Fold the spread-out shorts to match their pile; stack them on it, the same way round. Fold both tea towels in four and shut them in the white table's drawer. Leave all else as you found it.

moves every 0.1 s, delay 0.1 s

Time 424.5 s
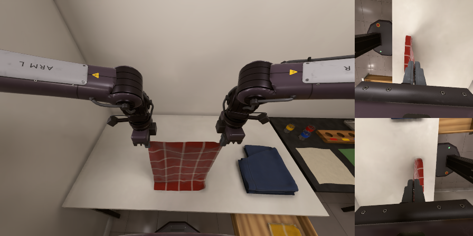C546 R545609320500600500501500400002e602512279 L471611319500600500499500600002e410512285 E500546

hold
hold
hold
R499503502501501500500 L499503503501500500500
R498507506502501500500e497507509 L498507507502500500500
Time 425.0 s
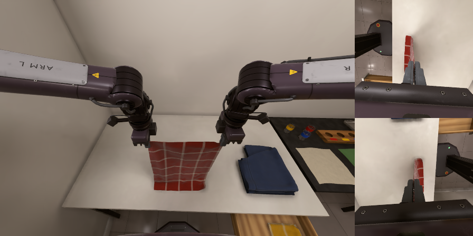C546 R545609320500600500501500400002e602512279 L471611319500600500499500600002e410512285 E500546

R498512511502500500500e497513514 L497512512503500500500
R497515515503500500500e495513515 L497515516503500500500
R497516517504500500500e493511514 L497516517503500499500
R497516516504500500500e494513513 L497516517504500500500
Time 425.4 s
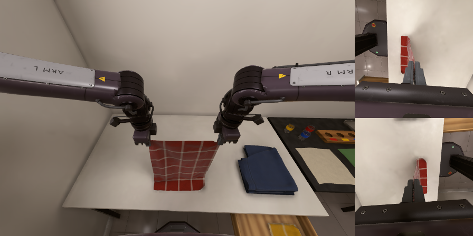C546 R544614325500600503501503400002e601517283 L470617324500600503499497600002e411514288 E500546

R497516515504501500500e496517514 L497516516504500500500e503514510
R497516515504501500500e495515513 L498516515504500500500e501518511
R498516515503500500500 L498516516504500500500e502517510
R498516515503500500500 L498516517504501500500e505513509
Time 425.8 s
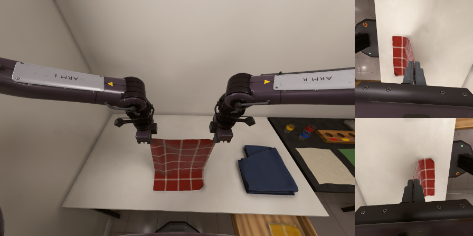C546 R543622332500600509500509400002e599522288 L469624332500600508499492600002e412520292 E500546

R499516516504500500500 L498516517503500500500
R499516516504500500500 L499516516503500499500
R499516516503500500500 L499517516503500500500e504517509
R499516516503500500500 L499516516503500500500e502520509
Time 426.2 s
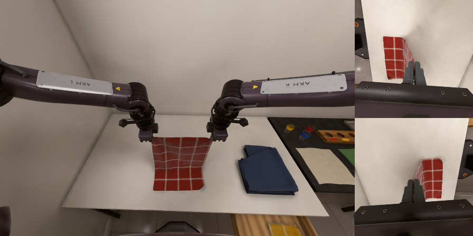C546 R542629340500599513500513401002e596526292 L468632340500599513500487599002e414525295 E500546

R498516516503500500500e493516511 L498516516503500500500e504518508
R498516516503500500500e495521510 L498516516503500500500
R499517515503500500500 L499516516503500500500
R500516515503500500500 L499516516503500500500
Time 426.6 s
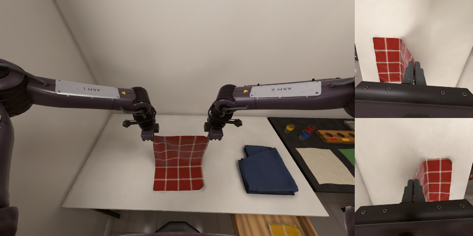C546 R542637348500599517500517401002e594532296 L467639347500599516500484599002e415532298 E500546

R500516516503500500500 L499516516503500500500e506518507
R499516516503500500500 L499516516503500500500e504520506
R498516516503500500500e492518508 L499517516503500499500e505520506
R499516516503500500500e494522507 L500517516503500499500e505521505
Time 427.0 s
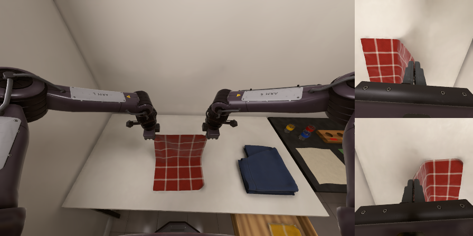C546 R541644355500598521500521402002e590538299 L467647355500598520500480598002e417539301 E500546

R500517516503501500500e492520507 L500516516503500500500e507524505
R500516516503500500500 L500516515503500500500
R500512512502500500500 L499512512503500500500
R500508508502500500500e495512503 L499508507
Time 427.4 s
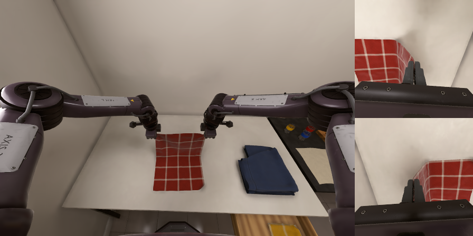C546 R541652363500597524500524403002e588546301 L467655363500597524500476597002e419548302 E500546

R500504503 L500504503
L500500500501500500500
L500499498
hold
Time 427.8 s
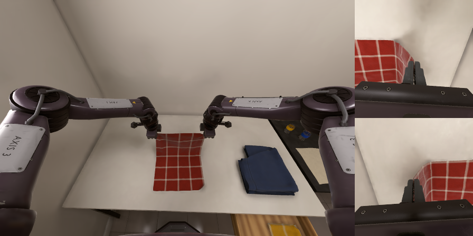C546 R541655365500597526500526403002e587548302 L467657365500597526500474597002e421550303 E500546

hold
hold
hold
hold
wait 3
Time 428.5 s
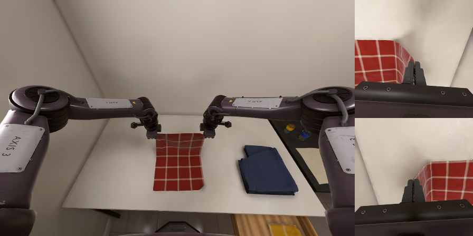C546 R541655365500597526500526403002e587548302 L467658365500597526500474597002e421550303 E500546

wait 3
R499501495 L499501494
R499503490501500500500 L499502489501499500500
R498505485 L498505484
R498507482502499500500 L497507481501499500500
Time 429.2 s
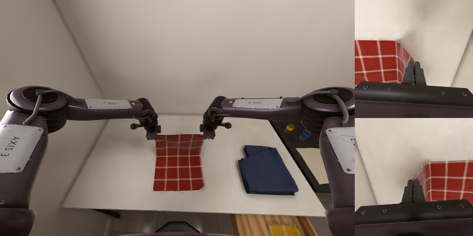C546 R541656363500597526500526403002e588549301 L467658363500596526500474596002e419550302 E500546

R498509481 L497509480502499500500
R498510481502499500500 L497509480e488512496
R498510482 L497509480501499500500e489512496
R498510482501499500500 L498509481501499500500e493509497
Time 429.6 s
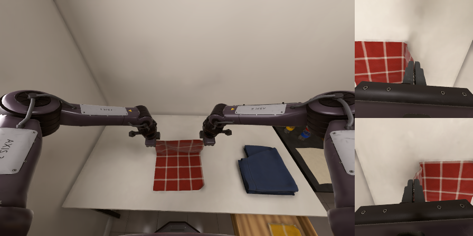C546 R540659356500596529502529404002e591550300 L466662355500596528498472596002e414552301 E500546

R498510483501499500500 L498509482502499500500
R499511482502499500500 L498510482502499500500
R499511482e507514496 L499511482502500500500
R500512483503500500500e508516495 L500511483503500500500
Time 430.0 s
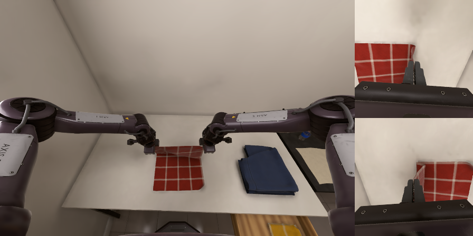C546 R540664349499595531503531405002e593553299 L465666348499595530497469595002e411555299 E500546

R500513484503500500500 L500511483503500500500
R499512484503500500500 L499512483503500500500
R499513484503500500500 L499512484503500500500e496514496
R500514485504500500500e505514495 L499513485503500500500e494517495
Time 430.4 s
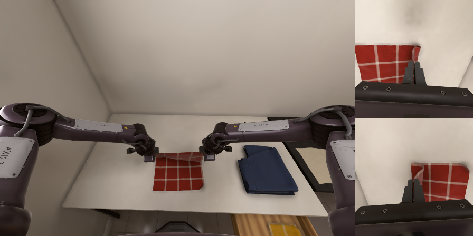C546 R539670342499594534503534406002e596558298 L465672341499594534497465594002e409559298 E500546

R500514485504500501500e507518493 L499513485504500500500e495516494
R500514485503500501500e505516494 L499514485504500500500e497512496
R500515485503500500500 L499514485503500500500
R500515485504500500500e502515495 L500514486503500500500e498514496
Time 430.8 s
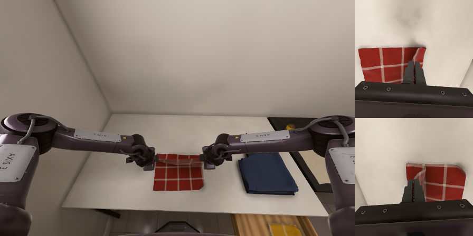C546 R539676337499592538503538408002e599564295 L465677335499592539497461592002e407565296 E500546

R500515486504500500500e504518492 L500514486503500500500e495518493
R500515486503500500500e501516494 L499514486503500500500
R500515486503500500500e499513496 L499513486504500500500
R500515487504500500500e500515494 L500514486504500500500e499514495
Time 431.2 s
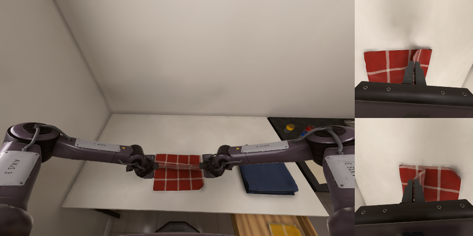C546 R539684330499590543503543410002e600571292 L464684329499590543497457590002e405571293 E500546

R500516487504500500500e502517492 L500514487504500500500e496518491
R500516487504500500500e503518490 L499514487504500500500e495518490
R500516488504500500500e502517490 L499514487504500500500e497516491
R501516488504500500500e500517491 L500514487504500500500e502513495
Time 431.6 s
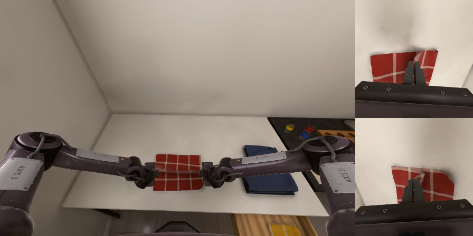C546 R539691325499588548503548412002e601578289 L464691323498588548497452588002e404578290 E500546

R501517488504499500500e499516491 L501514488504500500500e503513496
R501516489504499500500e498516492 L501514489504500500500e503514495
R500513491503500500500e497513494 L500511490503500500500e502512495
R500509494e498510495 L500508492502500500500e502508496
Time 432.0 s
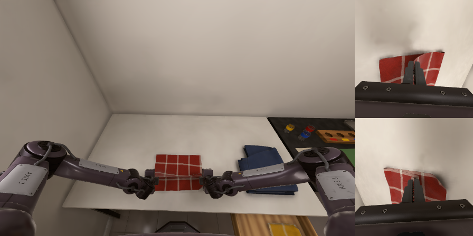C546 R540698321498585552503552415002e601585285 L465697319498585552497448585002e405584288 E500546

R500504497501500500500 Le501504498
R500501498 L500501498
hold
hold
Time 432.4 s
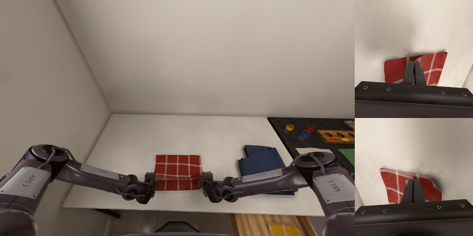C546 R540701319498584554503554416002e601588284 L465700317498584554497446584002e405587287 E500546

hold
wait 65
R500502498 L500501498
R500504497501500500500 L500504496501500500500e499505496
R500506495 L499506494e499507495
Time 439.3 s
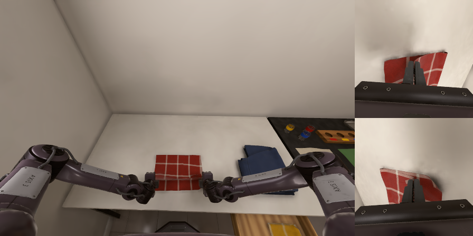C546 R540702319498584554503554416002e601588284 L465700317498584554497446584002e405587287 E500546

R500507493501500500500e499508496 L499507493501500500500e500507495
R500507492501500500500e500509493 L500506493e501507496
R501505492e500508494 L500506492501500500500e501507495
R501504492501500500500e500506495 L499505492e500506495
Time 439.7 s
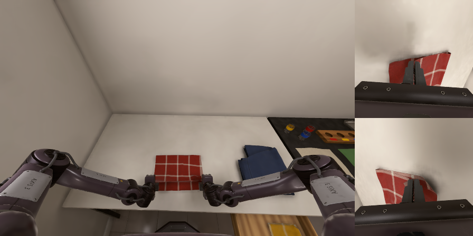C546 R540705316498583555503555417002e600591282 L465703314498584555497445583002e406590285 E500546

R501503491e501506494 L499504493501500500500e500506496
R500502490501500500500e501505494 L500503493502500500500e500505496
R500501490e501505494 L500502493e500505496
R500501490501500500500e501505494 L500502493e499505495
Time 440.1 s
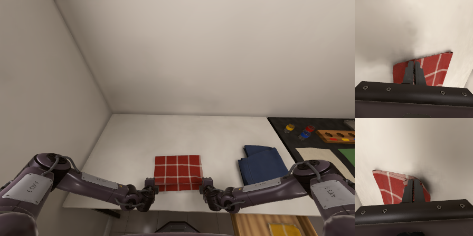C546 R540706313498583556503556417002e600593280 L465705311498583556497444583002e406593283 E500546

R500500489e501505494 L500502494e498505495
R501500491501500500500e502504495 L500501494501500500500e498504496
R501500493501500500500e502504495 Le498503496
L500499498
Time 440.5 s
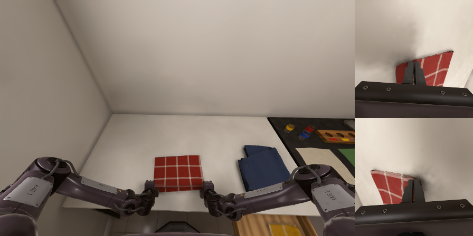C546 R540707309498582557503557418002e601595278 L465706309498582557497443582002e405595281 E500546

hold
hold
hold
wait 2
R500499498500500500522 L500499497500500500522
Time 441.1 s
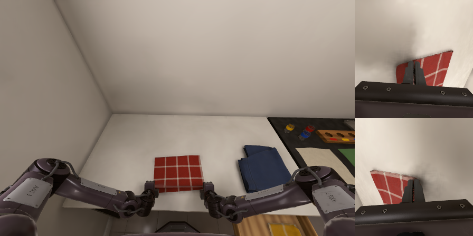C546 R540707308498582557503557418002e601596277 L465706309498582557497443582002e405595280 E500546

R500500497499500500500 L500499496499500500500
R500500497 L500500496
R499500497498500500500 L500500497498500500500
L500500496
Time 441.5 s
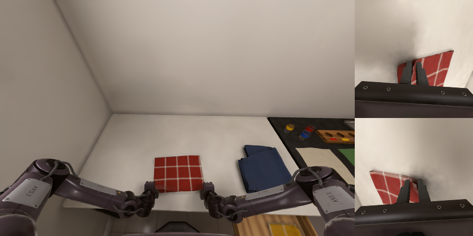C546 R540707308498583556503556417023e602596277 L465706308498583556497444583016e405595280 E500546

R500500498499500500500 L499499496499500499500
hold
hold
hold
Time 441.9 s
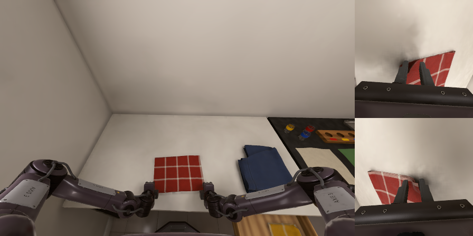C546 R540707307498584555503555416024e602595276 L465706307498584555497445584024e403595279 E500546

hold
hold
L501500500
R500499499
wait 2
R500500496497500500500 L500500495497500500500
R500500493494500500500 L500500491494500500500
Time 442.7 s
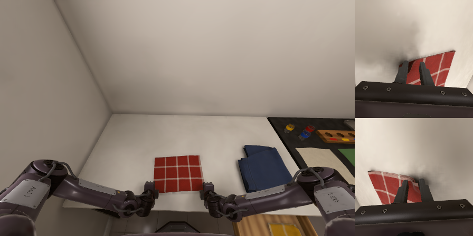C546 R540707307498584555503555416024e602595276 L465706307498584555497445584024e404595279 E500546

R500500489490500500500 L500500487490500500500
R500501487488500500500 L500500484488500500500
R501500486488500499500 L500500482488500500500
R500500485488500499500 L500501481489500500500
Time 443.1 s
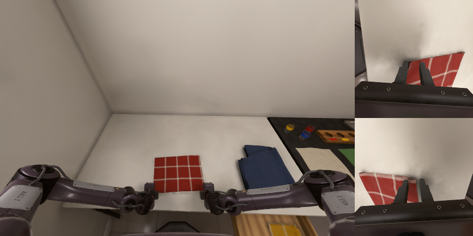C546 R540707304498589545503545411024e606595273 L465706303499589545497455589024e400595275 E500546

R500500485489500500500 L500501481489500500500
R501500484490500500500 L500500481490500500500
R500499487491500500500 L500500485491500500500
R500499491492500500500 L500500490492500499500
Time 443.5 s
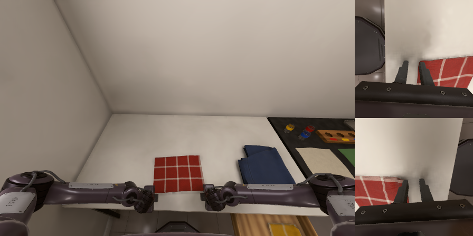C546 R541708297499596527503527404024e607595271 L465707294499596527497472596024e398597271 E500546

R500497495494500500500 L500498494494500500500
R500494498495500500500 L499496497495500500500
R500491499496500499500 L500492498496500500500
R500489499496500500500 L500489498496500500500
